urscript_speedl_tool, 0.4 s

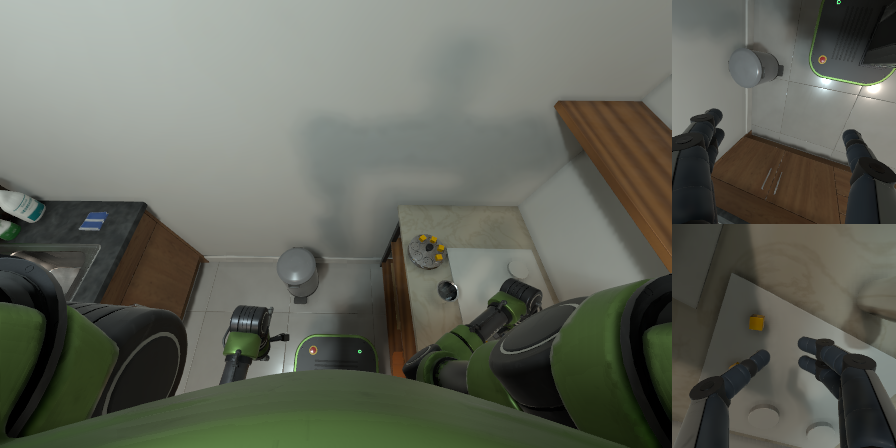R 537 891 106, 0 100 4, -51 -4 86, 30, tips 0 -24 145, 12 23 147, -12 23 147. L -228 869 81, -8 96 28, 4 28 -96, 126, tips 0 75 145, 12 -74 147, -12 -74 147. Base. Camera 1821, 0 87 50, 100 0 0

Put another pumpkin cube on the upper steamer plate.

speedl(in_tool([0.021, -0.065, 0.077, -0.01, 0.01, 0.36]), a=5) # right
rq_move(194) # right
set_thumb([0.000, 0.000, 0.000]) # right
set_index([0.000, 0.000, 0.000]) # right
set_middle([0.000, 0.000, 0.000]) # right
speedl(in_tool([0.000, 0.000, 0.000, 0.00, 0.00, 0.00]), a=5) # left
rq_move(0) # left
set_thumb([0.000, 0.000, 0.000]) # left
set_index([0.000, 0.000, 0.000]) # left
set_middle([0.000, 0.000, 0.000]) # left
set_base([0.000, 0.000, 0.000])
